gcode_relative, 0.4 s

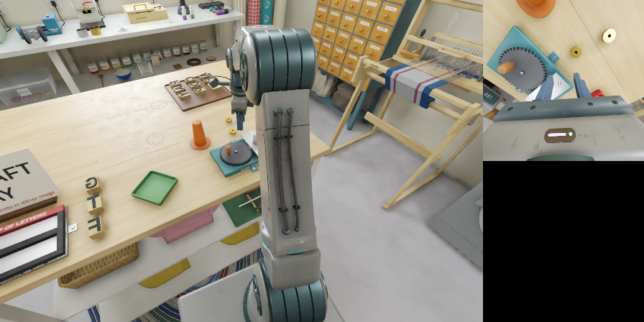R 581 -125 80, 0 0 -100, 87 -50 0, 40. Base. Head -23 47. Camera -18 119 568, 63 -26 -73, -38 -92 0

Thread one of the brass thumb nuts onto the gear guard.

G91 G1 X39.0 Y13.2 Z-30.9 A0.0 B0.4 C43.5 S40.1
